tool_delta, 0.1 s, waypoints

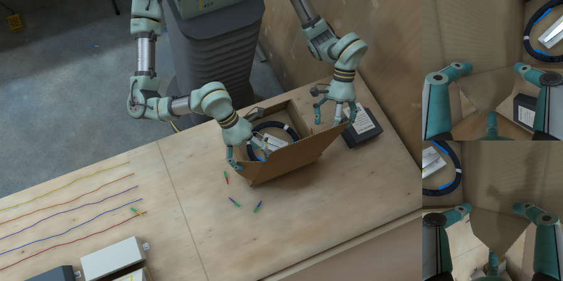R 129 973 295, 52 72 -47, -14 -47 -87, 85, tips 0 -51 147, 43 24 146, -45 28 146. L 384 973 397, -4 72 -69, -70 47 53, 86, tips 0 51 146, 43 -24 146, -45 -28 147. Base. Camera 1243, 0 94 34, 100 0 0

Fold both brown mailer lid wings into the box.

R521464491497497505499t500500500i501504500m502495500 L521537491503497495499t500500500i502497501m502505500 B500500501
